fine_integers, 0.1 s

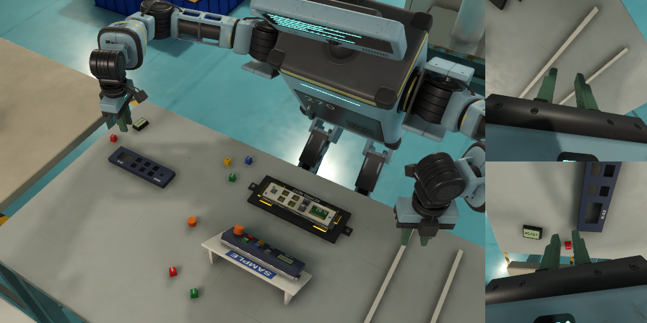R 477 -472 88, 0 1 -100, 95 31 0, 20. L 453 339 129, -1 0 -100, -49 87 0, 30. Base. Camera 1125 365 1042, -55 -38 -75, -54 84 -3
47718,-47197,8843,-18452,-25346,-31,2006,45261,33883,12879,7960,-30322,-42,3000,0,0,0

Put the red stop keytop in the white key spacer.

48447,-52239,8343,-19577,-24563,66,2006,45269,33882,12845,7957,-30320,-50,3000,-4,-5,0
